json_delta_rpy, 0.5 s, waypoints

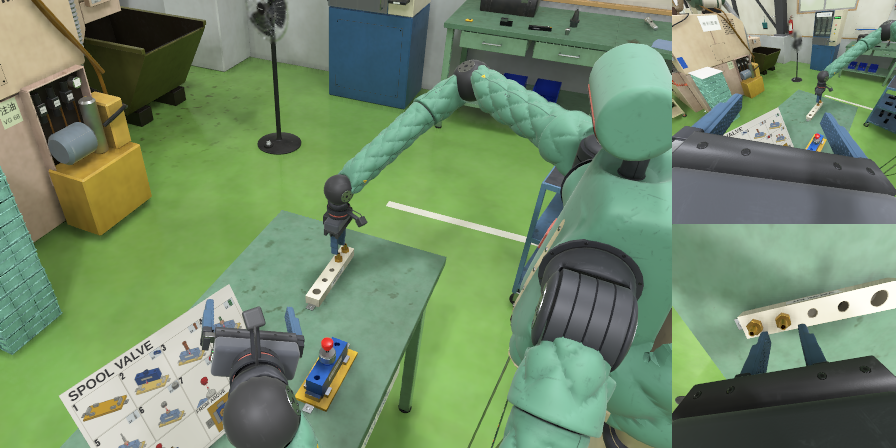R 727 -270 89, 0 0 -100, -1 100 0, 39. L 533 458 567, 59 -78 -19, -80 -54 -27, 110. Base. Camera 174 921 1169, 34 -72 -60, -90 -43 1

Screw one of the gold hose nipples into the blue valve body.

{"right": {"position": {"x": -2.1, "y": -1.0, "z": -45.6}}, "left": {"position": {"x": 0.4, "y": 0.1, "z": -0.3}}}
